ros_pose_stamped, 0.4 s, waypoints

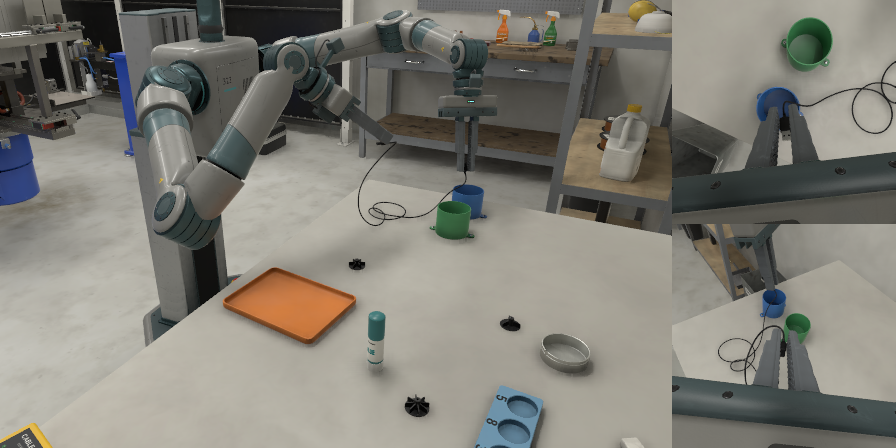R 619 -209 235, 57 55 -61, 69 -72 0, 10. L 765 -9 122, 12 -23 -97, -88 -48 0, 14. Base. Camera 950 -1227 544, -36 83 -44, 92 40 0
right_pose: {position: {x: 0.6194, y: -0.2091, z: 0.2351}, orientation: {x: -0.832, y: -0.336, z: -0.410, w: 0.165}}
right_gripper: {position: 0.0097}
left_pose: {position: {x: 0.7653, y: -0.0088, z: 0.1224}, orientation: {x: 0.853, y: -0.505, z: 0.112, w: 0.069}}
left_gripper: {position: 0.0143}
base: {forward: 0.0000, left: 0.0000, turn_left: 0.000}

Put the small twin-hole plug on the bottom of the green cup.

right_pose: {position: {x: 0.6194, y: -0.2091, z: 0.2271}, orientation: {x: -0.832, y: -0.337, z: -0.409, w: 0.165}}
right_gripper: {position: 0.0001}
left_pose: {position: {x: 0.7784, y: -0.0141, z: 0.1084}, orientation: {x: 0.850, y: -0.514, z: 0.097, w: 0.056}}
left_gripper: {position: 0.0000}
base: {forward: -0.0001, left: -0.0004, turn_left: 0.000}
